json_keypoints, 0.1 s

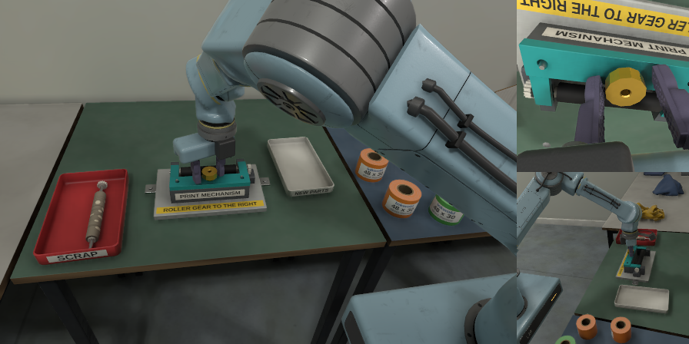R 456 391 77, 0 0 -100, -36 93 0, 38. Camera -63 432 510, 75 -18 -64, -18 -98 7
{"arm": {"points": [457.0, 390.6, 196.6, 466.8, 363.8, 76.5, 446.1, 418.0, 76.7]}}

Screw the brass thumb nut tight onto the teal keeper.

{"arm": {"points": [463.4, 393.8, 196.1, 482.9, 373.0, 76.0, 442.7, 414.9, 76.2]}}
